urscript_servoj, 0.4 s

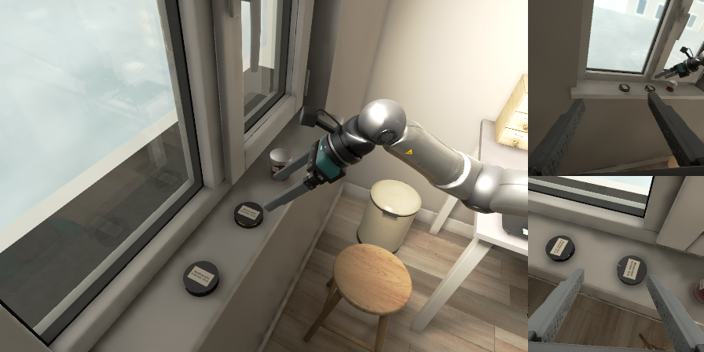R joints -12 46 43 113 -136 84 19, 364 -532 131, 61 -29 -74, -50 -86 -8, 80. L joints 17 42 1 134 -88 60 -1, 374 65 285, 43 -88 -19, -83 -47 30, 80. Torso joints 383. Camera 526 -116 571, -23 -70 -67, -96 29 2
servoj([-0.2036, 0.8094, 0.7533, 1.9796, -2.3823, 1.4618, 0.3328]) # right
rq_move(0) # right
servoj([0.2888, 0.7406, 0.0210, 2.3430, -1.5387, 1.0456, -0.0156]) # left
rq_move(0) # left
set_torso([0.383])

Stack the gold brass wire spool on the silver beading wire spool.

servoj([-0.0541, 0.8769, 0.4961, 1.7415, -2.5535, 1.4744, 0.5297]) # right
